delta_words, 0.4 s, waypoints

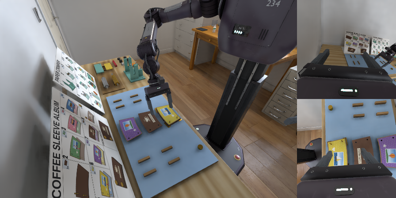R 49 496 512, 22 86 -46, -90 0 -43, 94. L 365 300 188, -98 7 -16, -17 -14 98, 110. Base. Camera 571, -2 64 77, 100 3 0

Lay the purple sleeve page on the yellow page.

R left 141 down 3 near 63 tipnear 4 cw 1 tipright 2 L left 1 B500500500
